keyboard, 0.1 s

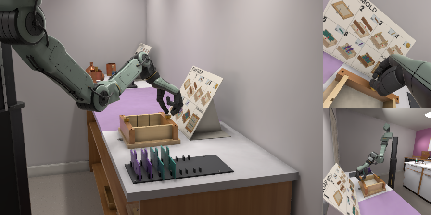R 27 448 1760, 1 100 1, 99 -1 13, 6, tips 31 48 145, 30 73 149, 8 74 149, -14 49 75. Base. Camera 559, 0 24 97, 100 1 0

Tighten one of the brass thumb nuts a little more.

> r5 z22 thumb -4 -2 0 index 0 1 0
